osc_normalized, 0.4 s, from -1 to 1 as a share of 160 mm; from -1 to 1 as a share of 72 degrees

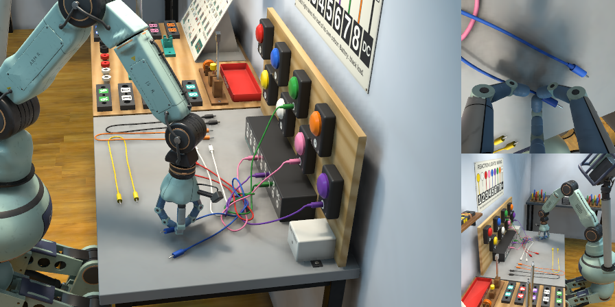R 347 -247 19, -10 -6 -99, -86 -49 12, 10, tips 0 -23 133, 8 1 136, -8 2 136. Base. Camera 202 -1495 988, 18 84 -52, 98 -19 4

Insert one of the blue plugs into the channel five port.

[0.059, 0.103, 0.262, -0.006, 0.001, 0.236, 1.00, 0.000, 0.000, 0.000, 0.000, 0.000, 0.000, 0.000, 0.000, 0.000, 0.000, 0.000, 0.000]
